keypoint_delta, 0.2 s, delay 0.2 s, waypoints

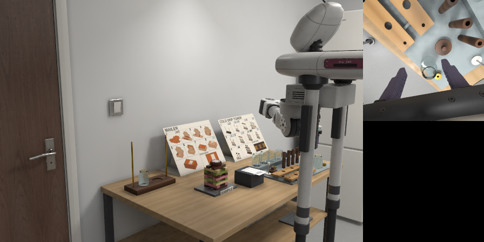R 773 479 1936, -1 100 -1, -22 1 97, 68. Base. Camera 1419, 0 17 99, 100 1 0

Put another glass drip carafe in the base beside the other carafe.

R548537513506501505502499504 B500500500
